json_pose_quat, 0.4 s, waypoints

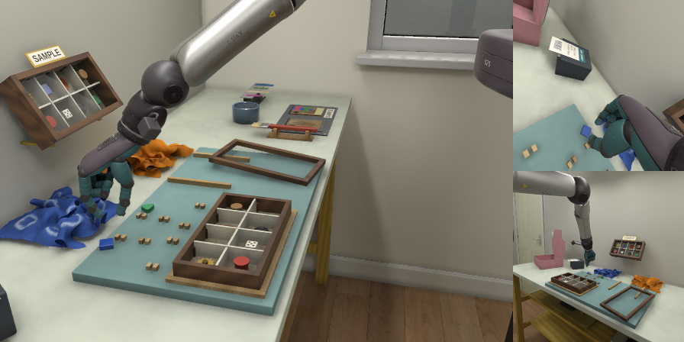R 751 -115 915, 0 0 -100, 100 5 0, 11, tips 15 29 124, 15 65 125, 7 44 74, -10 40 66, -22 39 59. Base. Camera 603 631 1309, -13 -90 -41, -99 14 -1
{"arm": {"position": [0.751, -0.115, 0.915], "rotation": [0.002, -0.691, -0.723, 0.000], "gripper": 0.011, "thumb": [0.015, 0.029, 0.124], "index": [0.015, 0.065, 0.125], "middle": [0.007, 0.044, 0.074], "ring": [-0.010, 0.040, 0.066], "little": [-0.022, 0.039, 0.059]}, "base": [0.000, 0.000, 0.000]}

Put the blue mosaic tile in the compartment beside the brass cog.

{"arm": {"position": [0.766, -0.120, 0.890], "rotation": [-0.001, -0.678, -0.735, 0.000], "middle": [0.006, 0.044, 0.074], "little": [-0.021, 0.039, 0.059]}}
